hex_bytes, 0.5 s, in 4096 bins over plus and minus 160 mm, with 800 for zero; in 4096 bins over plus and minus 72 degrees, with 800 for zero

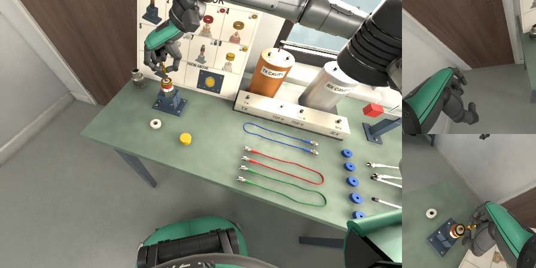R -98 289 401, 0 100 0, -100 0 1, 3, tips 18 33 107, 18 58 108, 6 45 62, -10 43 56, -22 42 51. L -523 207 230, 0 100 0, 26 0 -97, 29, tips 16 -16 107, 16 -77 107, 6 -43 74, -10 -40 66, -22 -39 60. Base. Camera 420, 4 84 54, 100 -4 0

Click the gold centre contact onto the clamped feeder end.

86D7EC93E7C8810800FFF800800800800800800800800800800800800800800800800800800800800800B17800800800800800800800800800800800800800800800800800800
